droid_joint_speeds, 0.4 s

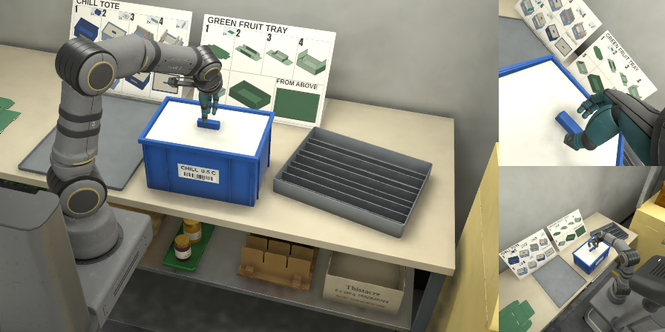R joints 47 7 19 110 23 40 -46, 457 -146 1063, -11 2 -99, 99 7 -11, 40, tips 13 13 104, 18 65 105, 3 65 106. Torso joints 593. Base. Camera -684 -558 1885, 75 19 -63, 27 -96 2

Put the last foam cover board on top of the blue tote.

[0.10, -0.50, -0.14, -0.04, 0.11, 0.59, -0.06, 0.50, 0.000, 0.000, 0.000, 0.000, 0.000, 0.000, 0.000, 0.000, 0.000, 0.000, 0.000, 0.000, 0.000]
